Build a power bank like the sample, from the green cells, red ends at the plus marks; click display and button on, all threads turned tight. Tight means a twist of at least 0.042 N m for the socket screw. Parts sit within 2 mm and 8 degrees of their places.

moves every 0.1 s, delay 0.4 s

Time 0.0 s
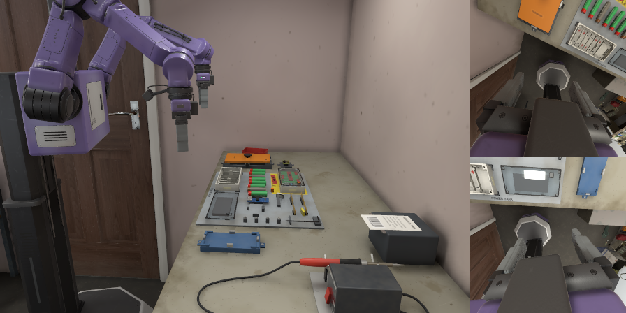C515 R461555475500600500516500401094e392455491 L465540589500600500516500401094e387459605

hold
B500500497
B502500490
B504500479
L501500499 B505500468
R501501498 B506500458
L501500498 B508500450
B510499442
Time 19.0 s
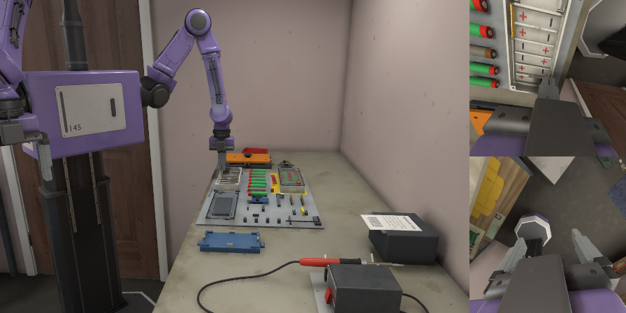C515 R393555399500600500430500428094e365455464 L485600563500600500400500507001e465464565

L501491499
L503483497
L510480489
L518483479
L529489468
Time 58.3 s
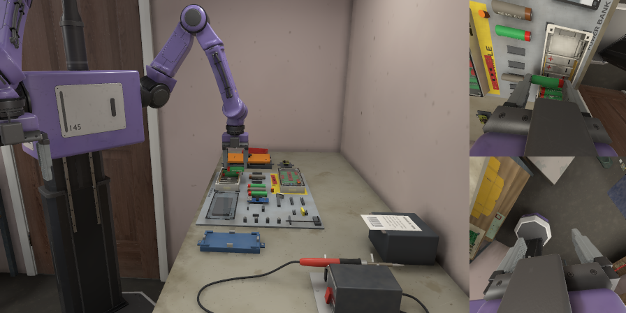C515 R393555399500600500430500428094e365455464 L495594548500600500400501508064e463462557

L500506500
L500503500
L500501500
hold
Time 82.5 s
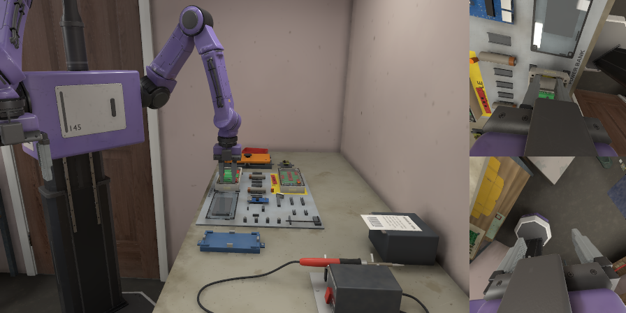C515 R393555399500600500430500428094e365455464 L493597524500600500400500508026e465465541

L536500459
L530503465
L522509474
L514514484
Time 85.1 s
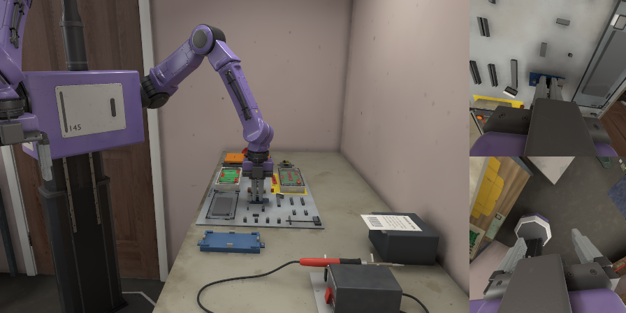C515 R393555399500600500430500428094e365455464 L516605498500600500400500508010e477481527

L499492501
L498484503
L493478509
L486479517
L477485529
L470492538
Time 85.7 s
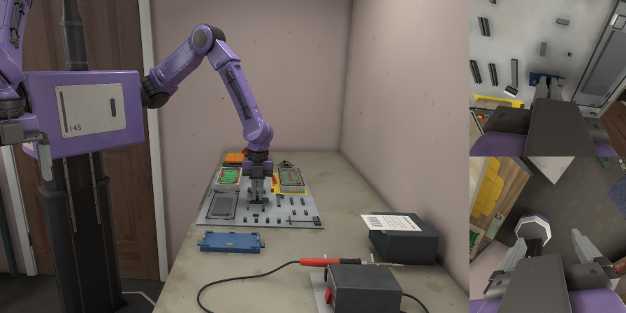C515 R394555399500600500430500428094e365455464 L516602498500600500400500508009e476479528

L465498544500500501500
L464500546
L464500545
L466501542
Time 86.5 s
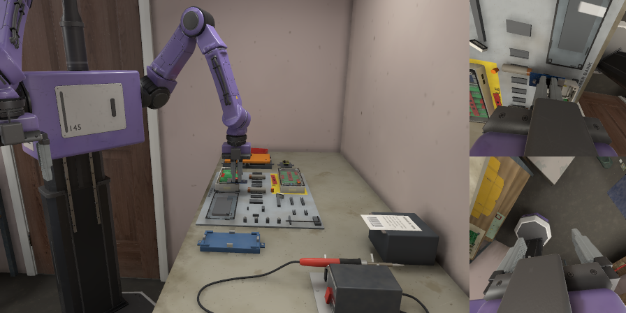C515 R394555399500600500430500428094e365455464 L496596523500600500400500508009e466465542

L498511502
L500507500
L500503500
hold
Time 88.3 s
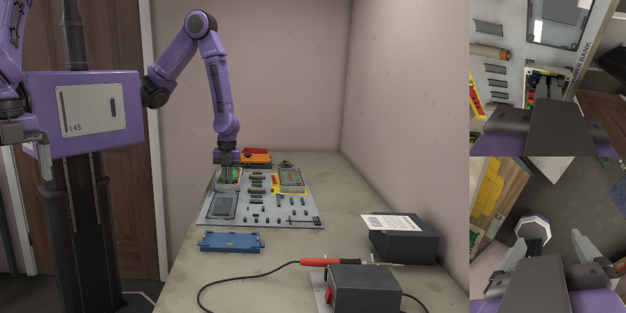C515 R393555399500600500430500428094e365455464 L491604530500600500400500508009e470468541

L500492500
L501485500
L505480498498501501500
L510479494496503503505
L521485489492507505500e507502537
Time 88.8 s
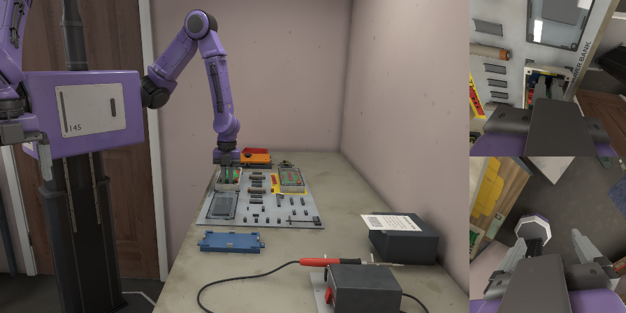C515 R394555399500600500430500428094e365455464 L491604530500600500400500508013e470468541

L531492484488510507504
L541498479484513508500
L548499476480514509504
L551499474478515509500
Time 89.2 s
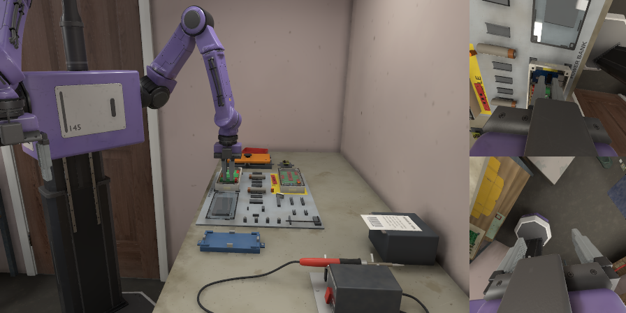C515 R393555399500600500430500428094e365455464 L493597528498600497400498510018e468465550

L552499474477515508504
L551498474477515507500
L550498476478514505503
L545498479479511504500
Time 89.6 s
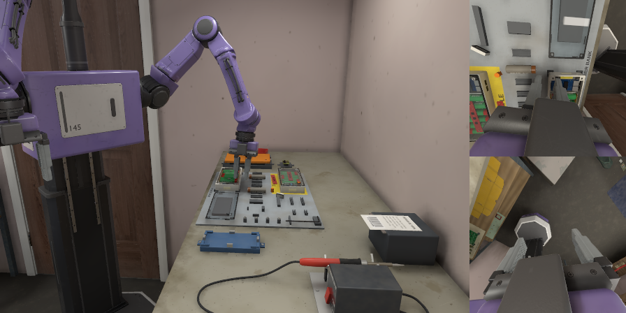C515 R394555399500600500430500428094e365455464 L507596521486597478404492527026e479479570

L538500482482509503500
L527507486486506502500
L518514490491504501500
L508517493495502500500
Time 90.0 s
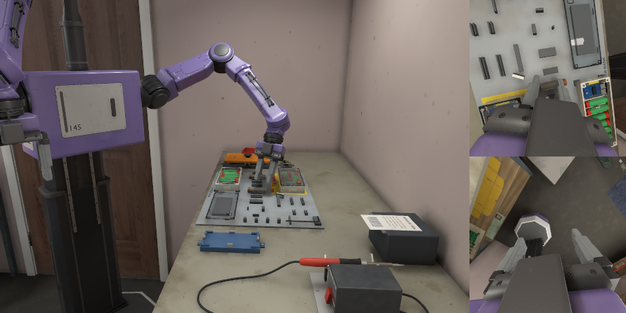C515 R394555399500600500430500428094e365455464 L526595512471586457412494546033e488500577

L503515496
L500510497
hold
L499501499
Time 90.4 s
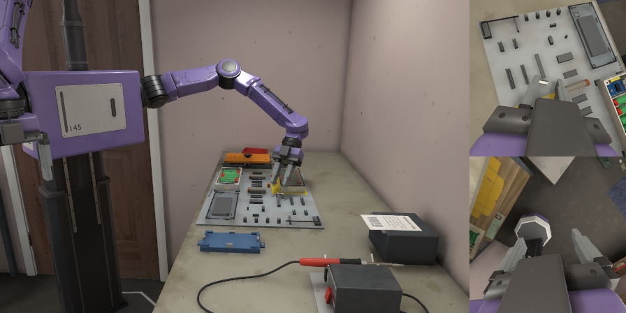C515 R394555399500600500430500428094e365455464 L535598508466577447415499553033e493511571

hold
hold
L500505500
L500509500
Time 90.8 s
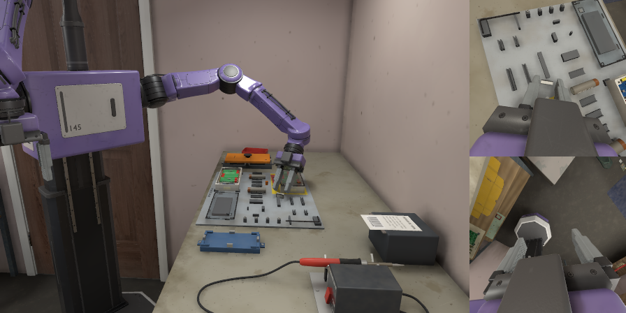C515 R394555399500600500430500428094e365455464 L536601507466577446416500554033e493512570

L500510500
L500507500
hold
hold
hold
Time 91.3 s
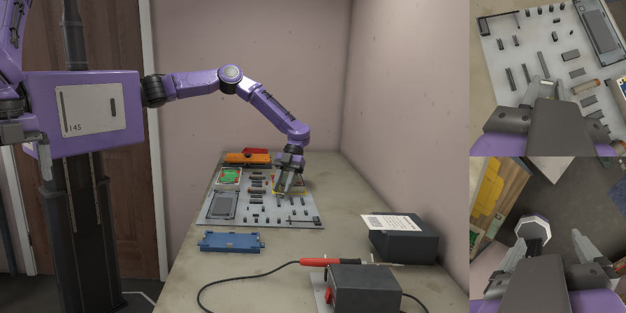C515 R393555399500600500430500428094e365455464 L536603507466577446416500554033e494513569

L500500500500500500497
L500500500500500500497
L500500500500500500497
hold
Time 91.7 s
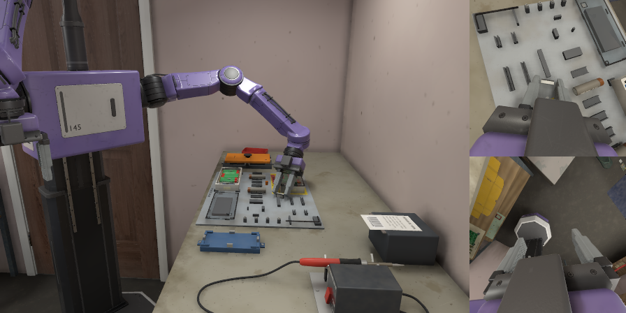C515 R393555399500600500430500428094e365455464 L536604507466577446416500554033e494514569

L500500500500500500497
hold
L500500500500500500497
hold
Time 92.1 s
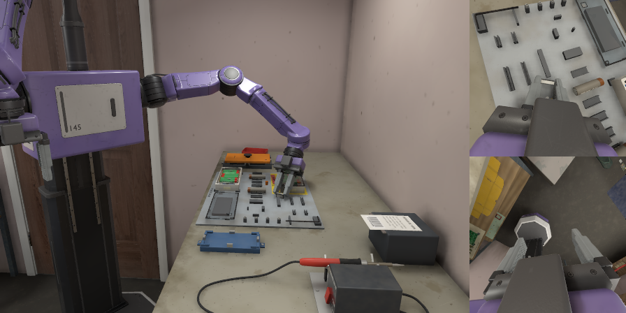C515 R393555399500600500430500428094e365455464 L536604507466577446416500554026e494514569

L499500500500500500497
L499500500500500500497
L500500500500500500497
L500500500500500500497
L500500500500500500497
L500500500500500500497
L500498500500500500497
L500495500501500500497
L500494499503499499497
L500494498507498497497
L499495497511497496497
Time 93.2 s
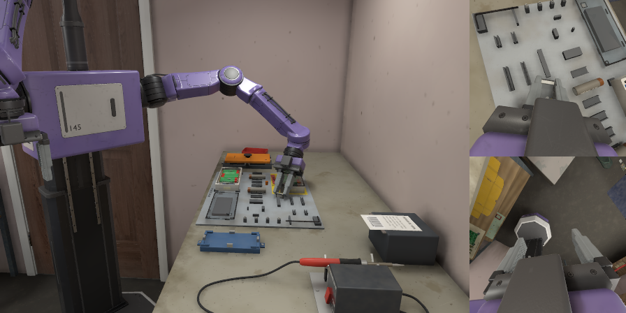C515 R394555399500600500430500428094e365455464 L536604507466577446416500554025e494514569

L498495497514497495497
L498496497516496495497
L499497497517496495497
L499497497517496495497
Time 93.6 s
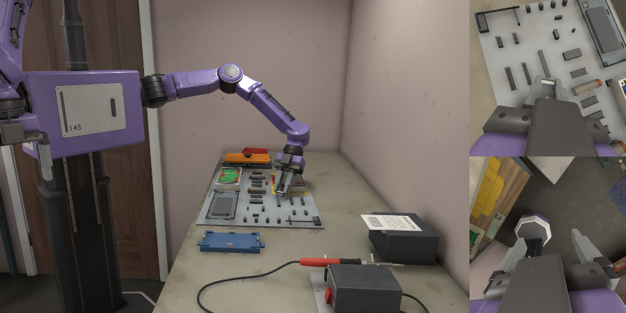C515 R394555399500600500430500428094e365455464 L536602507469581451414498552025e493510569

L499498497518496494497
L499497496519495493497
L499497496520495493497
L499498496520495493497
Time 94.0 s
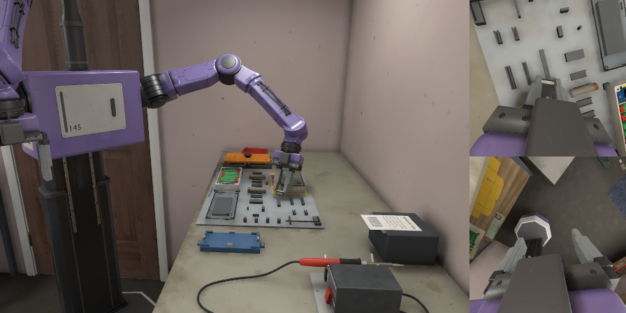C515 R394555399500600500430500428094e365455464 L535601506476591467412494547025e492501562

L498499496520495493500
L498499496519495493500
L498499496519495493497
L499499496519495494500
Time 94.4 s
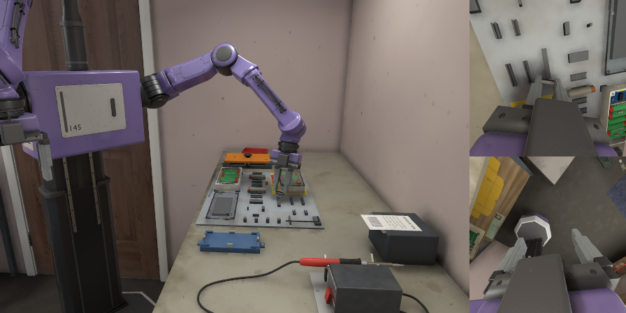C515 R393555399500600500430500428094e365455464 L535600504485598488409491539025e490493548

L499499496520495493500
L499499496520495493500
L499499496520495493497
L499500497519495494497
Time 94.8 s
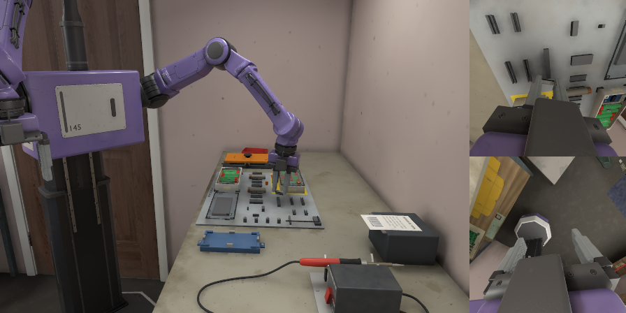C515 R394555399500600500430500428094e365455464 L534600503493599511405490531025e485491532

L498501497519496494497
L498501497519496494497
L499501496519495494497
L499501496518495494497
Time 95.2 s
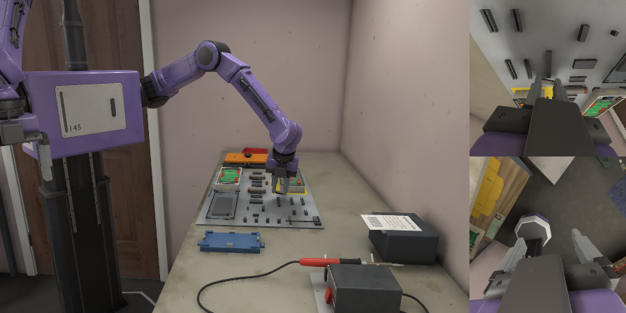C515 R393555399500600500430500428094e365455464 L534600502500594535403491523025e480495517

L499501497518496494497
L499502497517496494497
L499502497515496494497
L499502497513497495497
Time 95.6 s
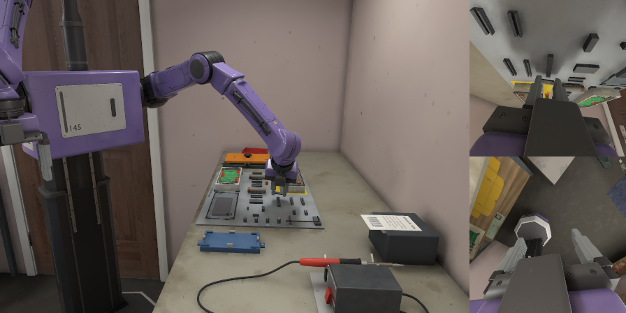C515 R393555399500600500430500428094e365455464 L534600501503583556401494515025e476504507

L499502498511498496500
L499504499509498497500
L500506500
L500506500
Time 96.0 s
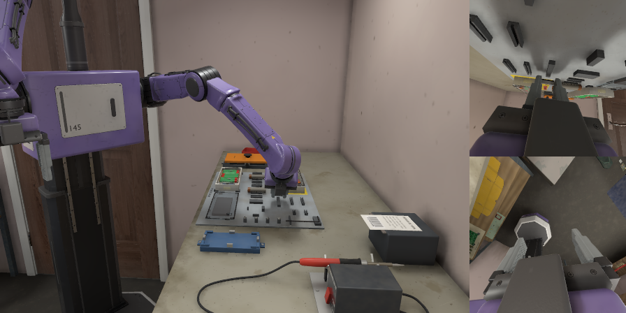C515 R394555399500600500430500428094e365455464 L533601499506570571400498509025e474515502

L500503501500500500497
L500501500500500500500
L500500500
L500500500
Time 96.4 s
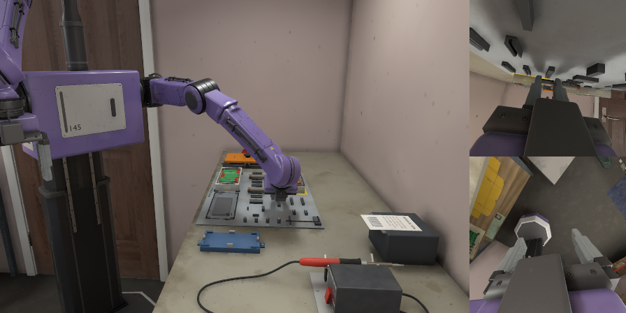C515 R394555399500600500430500428094e365455464 L533603499506564576400500507025e474523501

hold
L500500500501500500500
L500501500503500500497
L500502500504500500497
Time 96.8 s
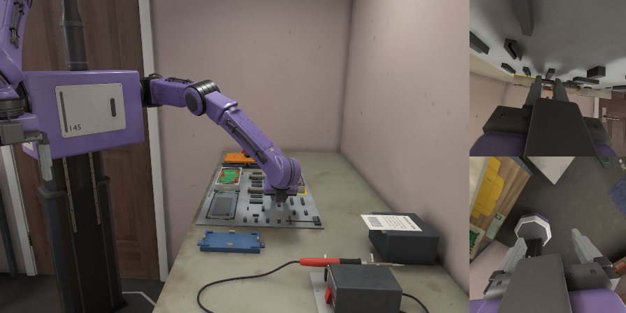C515 R393555399500600500430500428094e365455464 L533603499506564576400500507025e474523501

L500502500503500499497
L500502500502500500497
hold
hold
hold
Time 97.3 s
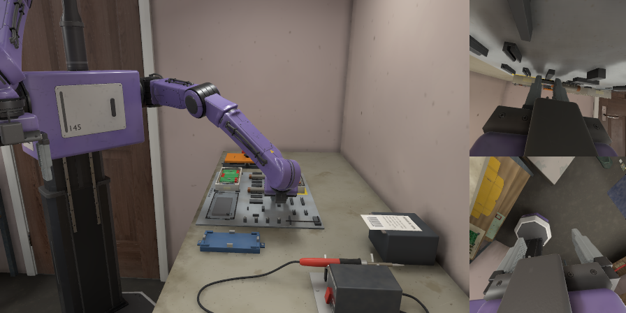C515 R393555399500600500430500428094e365455464 L533603499506562578400500507025e474527501

L500500500500500499510
L500500500500500499509
hold
hold
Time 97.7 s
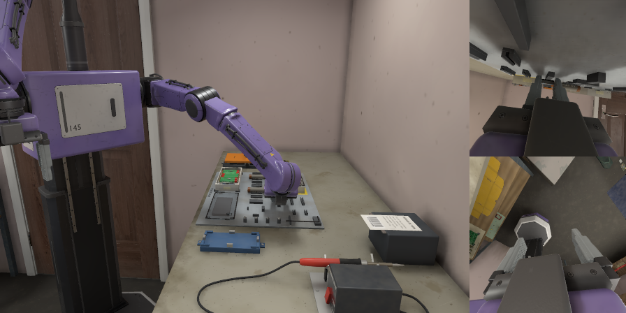C515 R394555399500600500430500428094e365455464 L533604499506561579400500507025e474528501

L500499500
L500493500499499499500
L500486500497497498500
L500482501492492492500
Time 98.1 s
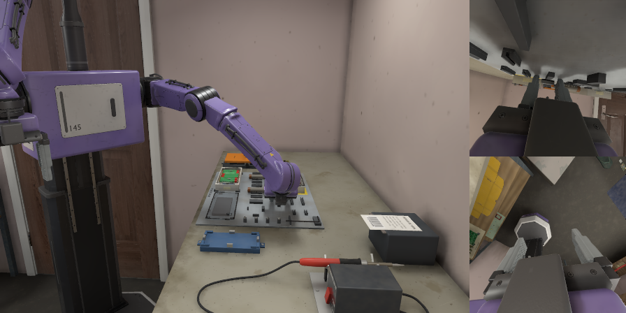C515 R393555399500600500430500428094e365455464 L533604499506561579400501507034e473528501

L499483501487486486497
L499487502481478480500
L499492502476472476500
L500496502473466475500
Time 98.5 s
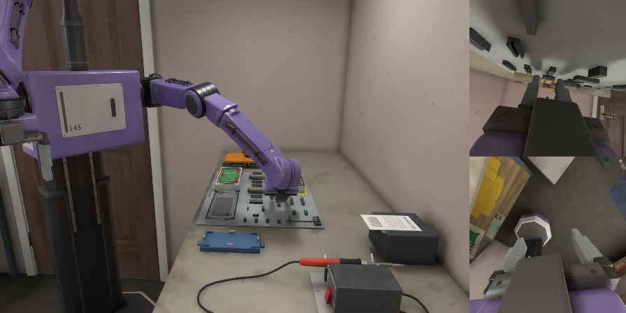C515 R394555399500600500430500428094e365455464 L533600499506564577400504504034e473522501

L500499501472463477496
L501501501472460480500
L501502500472459483500
L500502500473458487500
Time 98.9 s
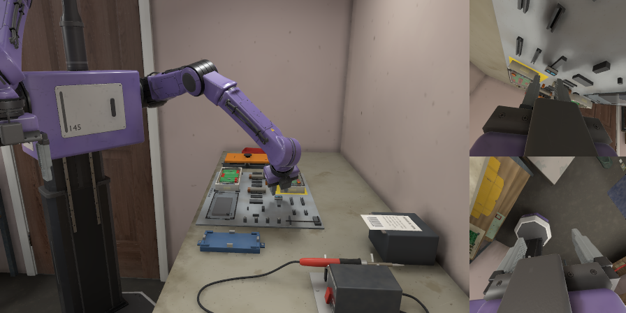C515 R393555399500600500430500428094e365455464 L533597500504581559409528469031e472504502

L500502500474459490497
L500502500478463494500
L500502500481468496500
L500503500485476499500
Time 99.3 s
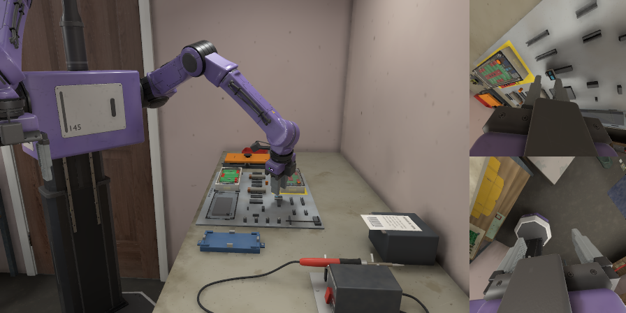C515 R394555399500600500430500428094e365455464 L533597500502595530445526421027e472492509

L500505500489483500500e506497511
L500507500494490500500e504501505
L500509500
L500507500
